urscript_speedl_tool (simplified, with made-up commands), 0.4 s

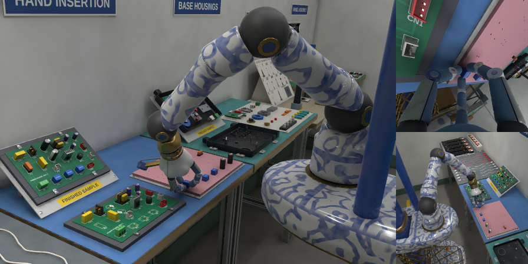R -12 493 1026, 23 83 51, 39 -56 73, 17, tips 0 -9 146, 17 9 147, -18 10 147. Base. Camera 510, 2 31 95, 100 -5 0

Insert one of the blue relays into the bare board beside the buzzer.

speedl(in_tool([0.000, 0.000, 0.000, 0.00, 0.00, 0.00]), a=5)
rq_move(205)
set_thumb([0.000, -0.024, 0.002])
set_index([0.001, 0.002, 0.000])
set_middle([-0.002, 0.002, 0.000])
set_base([0.000, 0.000, 0.000])
